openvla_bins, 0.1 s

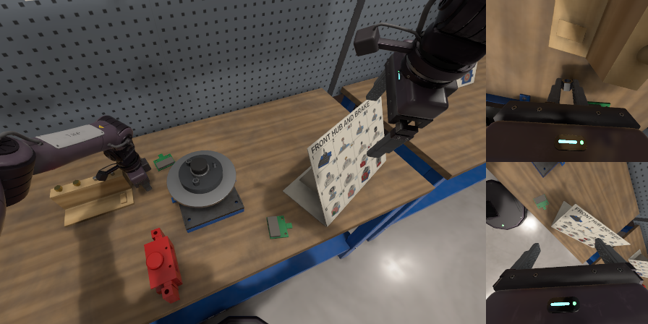R 234 -71 402, 0 38 92, 19 -91 38, 110. L -351 83 829, 6 60 79, -56 -64 53, 21. Base. Head 0 50. Camera 720, 0 -63 -77

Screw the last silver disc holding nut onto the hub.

128 128 128 128 128 128 255 129 131 126 128 114 112 1 128 128 128 128 128
